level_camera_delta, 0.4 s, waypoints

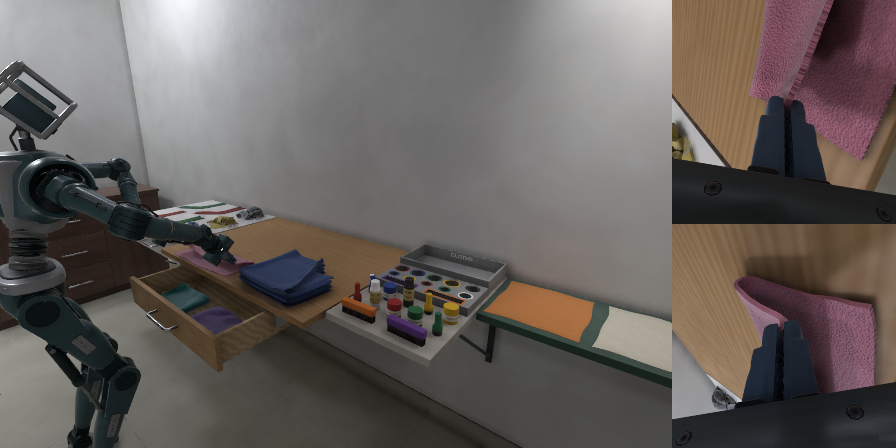R -413 525 1277, 28 72 63, -49 67 -56, 3. L -699 530 1516, 64 61 47, -42 79 -45, 2. Base. Camera 1403, 0 29 96, 100 1 0

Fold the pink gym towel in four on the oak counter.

R489513490500501500502 L489512492500500500501
